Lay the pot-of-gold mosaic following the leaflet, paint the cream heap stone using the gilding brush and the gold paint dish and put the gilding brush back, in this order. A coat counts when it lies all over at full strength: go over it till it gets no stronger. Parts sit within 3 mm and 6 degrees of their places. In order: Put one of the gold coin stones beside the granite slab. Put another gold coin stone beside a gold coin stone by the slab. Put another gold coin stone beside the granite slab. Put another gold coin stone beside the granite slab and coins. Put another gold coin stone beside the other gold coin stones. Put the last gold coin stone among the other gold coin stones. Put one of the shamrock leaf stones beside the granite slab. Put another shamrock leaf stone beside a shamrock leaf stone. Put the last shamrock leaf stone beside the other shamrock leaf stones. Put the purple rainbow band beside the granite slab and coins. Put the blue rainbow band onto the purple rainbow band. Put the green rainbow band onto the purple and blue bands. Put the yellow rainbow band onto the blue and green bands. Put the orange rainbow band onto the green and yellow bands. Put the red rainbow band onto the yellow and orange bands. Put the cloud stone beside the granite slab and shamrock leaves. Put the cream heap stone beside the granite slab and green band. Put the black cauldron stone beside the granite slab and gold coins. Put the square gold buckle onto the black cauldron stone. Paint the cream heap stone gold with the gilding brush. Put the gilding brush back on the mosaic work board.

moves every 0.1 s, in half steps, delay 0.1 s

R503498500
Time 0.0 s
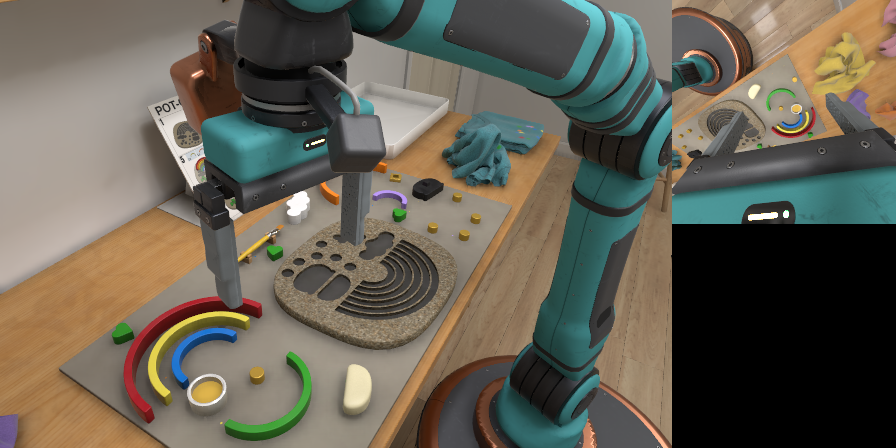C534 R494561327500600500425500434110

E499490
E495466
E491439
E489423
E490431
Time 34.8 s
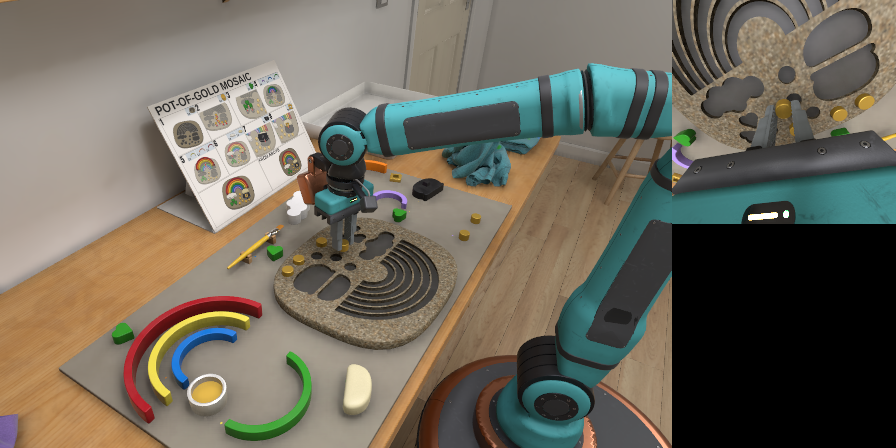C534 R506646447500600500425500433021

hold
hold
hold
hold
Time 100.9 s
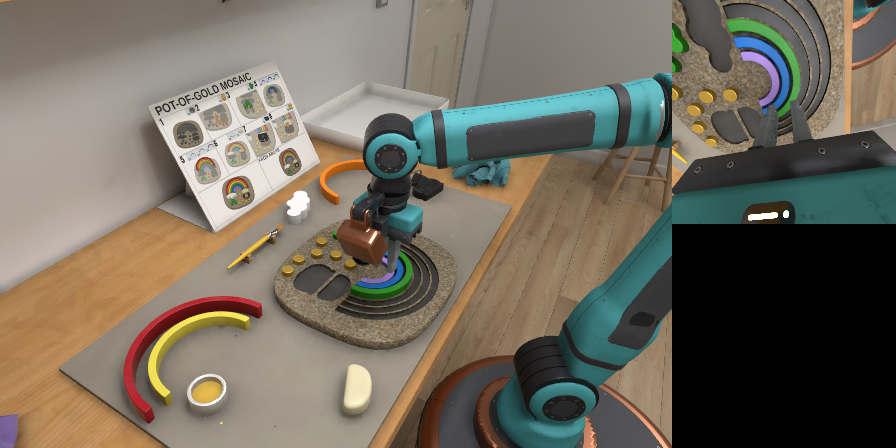C534 R523638421503600498583496444019

R376496458
R376498458499498503500
R377498458499498503500
R378498460
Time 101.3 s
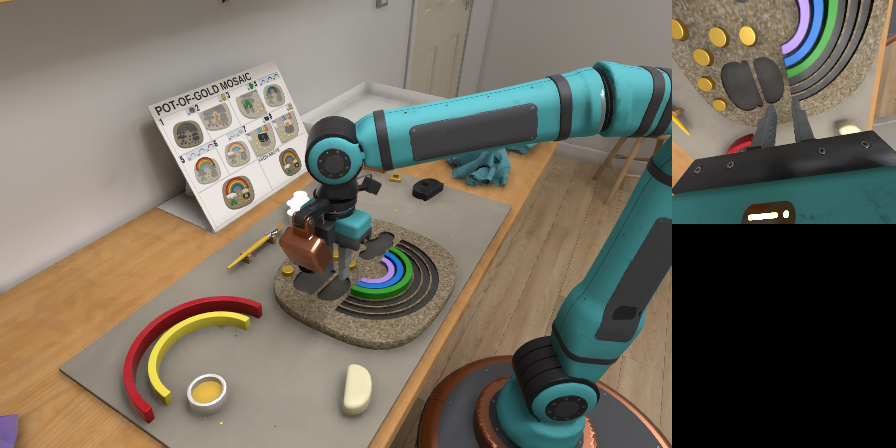C534 R501637414503600498584496445022

R377498461
R377500460501498502500
R379498459
R379498459502498503500
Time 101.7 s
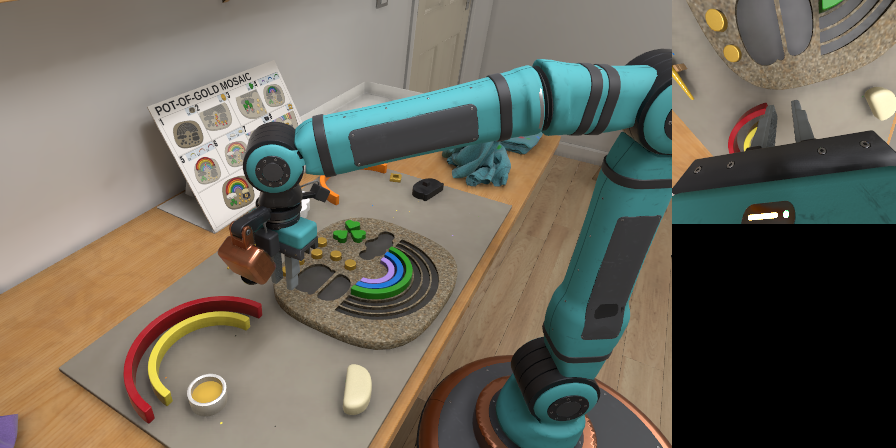C534 R479637407503600499584497447022

R380498460
R378498461499498503500
R378498461499496503500
R379502460
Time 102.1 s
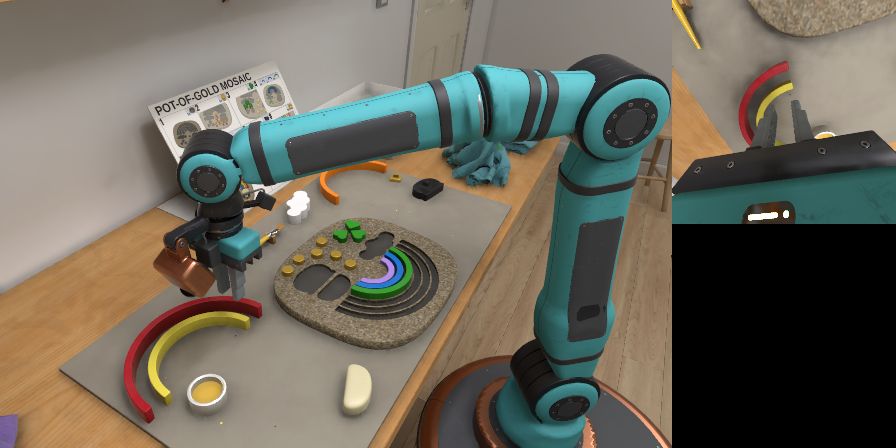C534 R458637400502600499585498447022

R383506462
R404514469
R432518476
R466514486
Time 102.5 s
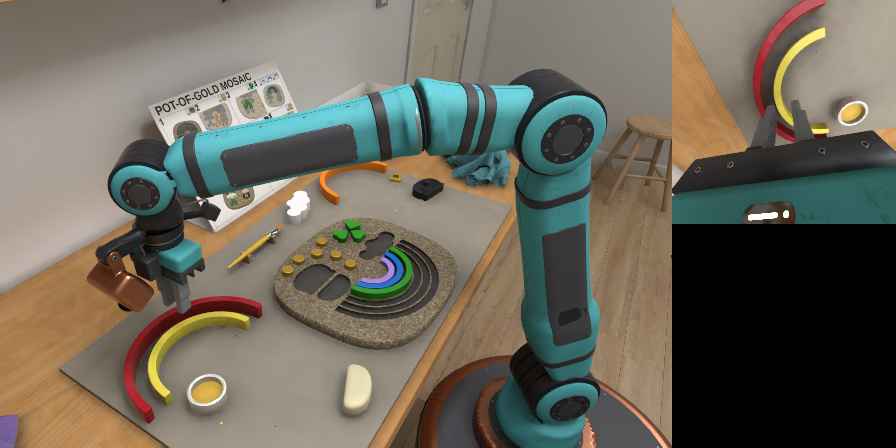C534 R438639394502600499586498448022

R487506494
hold
hold
hold
hold
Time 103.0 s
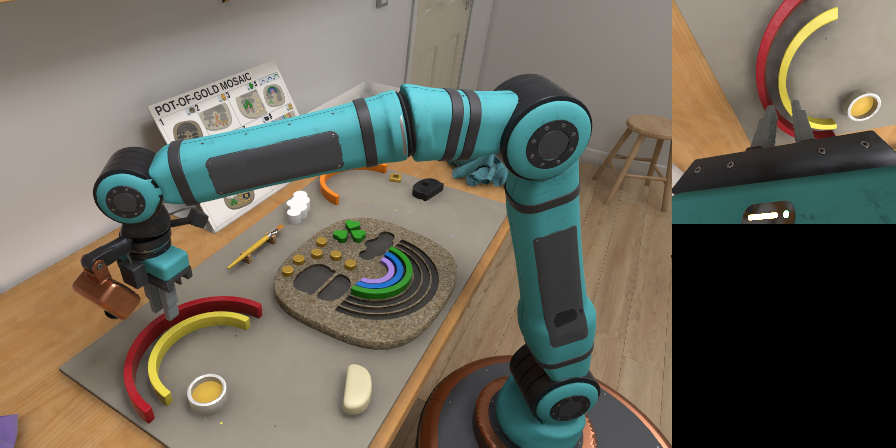C534 R435641393501600499586499448022

hold
R504496500
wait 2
R503512501
R503528501
R503546501
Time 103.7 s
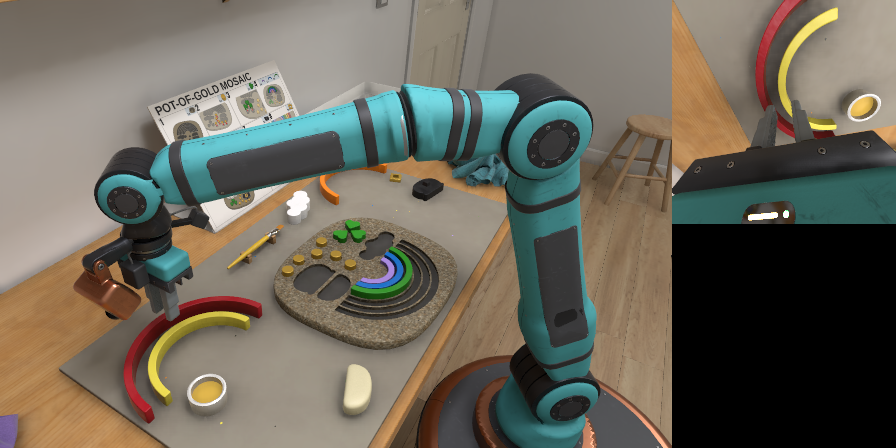C534 R435642393501600499586499448022

R504552500
R504550500
R504540500
R503524501
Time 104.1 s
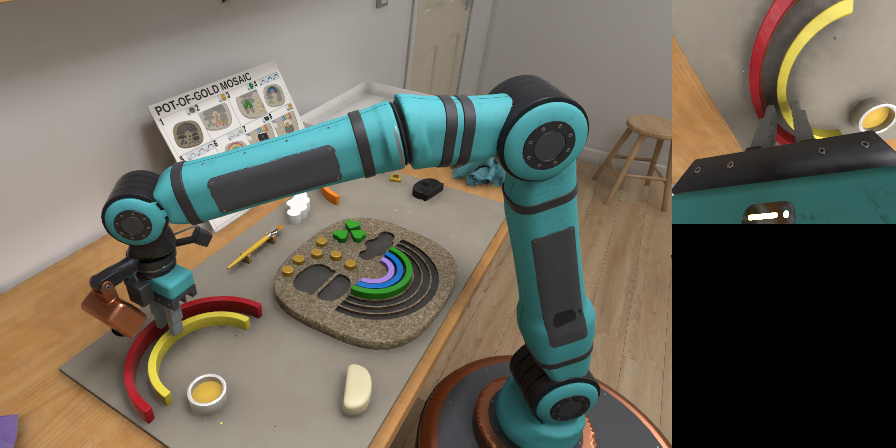C534 R436651393501600499586499448022

hold
hold
hold
R503496501501500502478
hold
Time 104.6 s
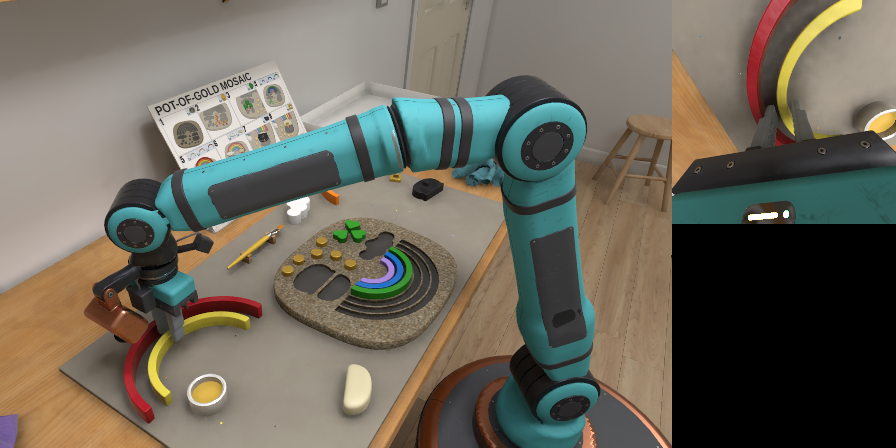C534 R436653393501600499586499448022

hold
hold
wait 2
R502470499
R504442500
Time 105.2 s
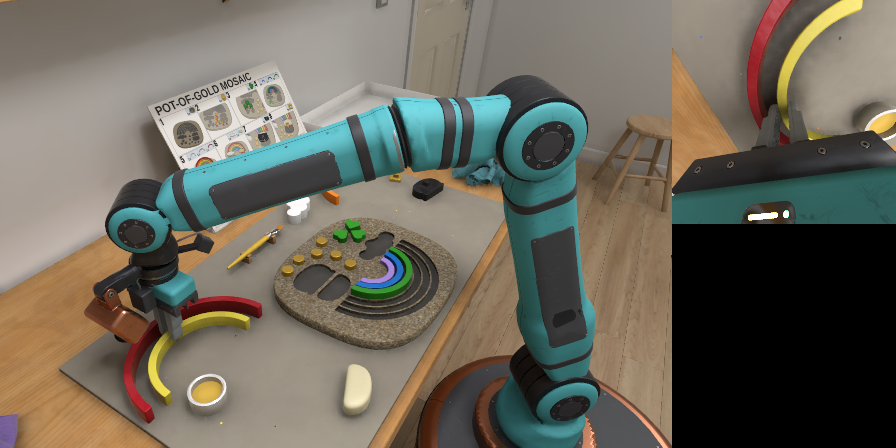C534 R436653393501600500586499448013

R524408504
R545396513500502500500
R564412517500510500500
R567440518499524498500
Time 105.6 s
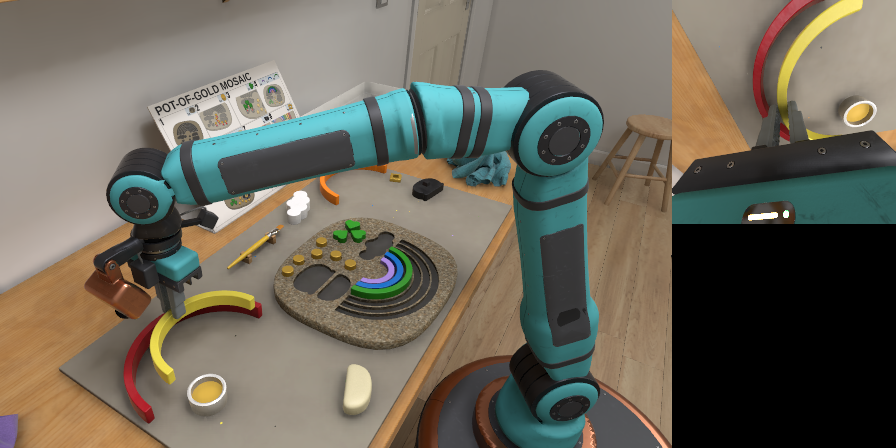C534 R440639394500600500585500448013

R556470514499538498500
R542484512500550500500
R533490510500556500500
R535490509501558501500
